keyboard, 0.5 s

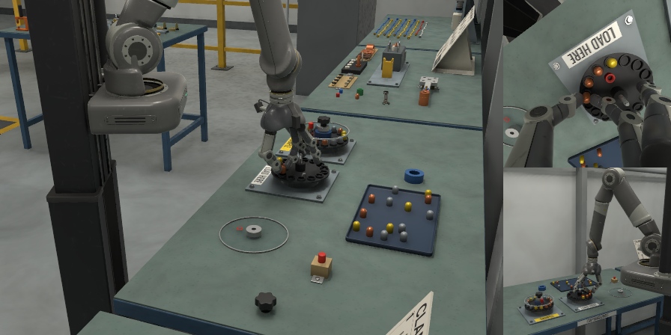R 81 589 1351, 4 100 3, 81 -5 59, 10, tips 0 -19 175, 30 95 176, 0 14 177, -30 95 177. Base. Camera 666, 0 41 91, 100 0 0

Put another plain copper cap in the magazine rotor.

> f10 s1 x10
